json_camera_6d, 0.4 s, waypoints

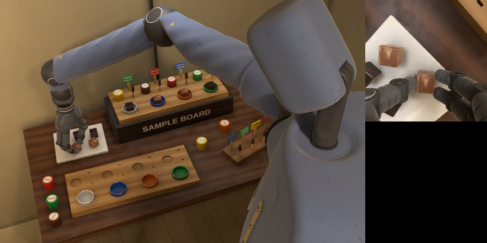R -414 88 1806, 3 75 67, -52 58 -62, 24, tips 0 -25 178, 15 22 179, -15 22 179. Base. Camera 1298, -4 -75 -66
{"arm": {"position": [-0.414, 0.088, 1.806], "rotation": [0.851, 0.329, -0.410, -0.525, 0.580, -0.624], "gripper": 0.024, "thumb": [0.000, -0.025, 0.178], "index": [0.015, 0.022, 0.179], "middle": [-0.015, 0.022, 0.179]}, "base": [0.000, 0.000, 0.000]}

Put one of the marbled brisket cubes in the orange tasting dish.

{"arm": {"position": [-0.397, 0.082, 1.786], "rotation": [0.815, 0.364, -0.451, -0.578, 0.557, -0.596], "gripper": 0.009, "thumb": [0.000, -0.021, 0.177], "index": [0.015, 0.020, 0.178], "middle": [-0.015, 0.019, 0.178]}, "base": [0.000, 0.000, 0.000]}
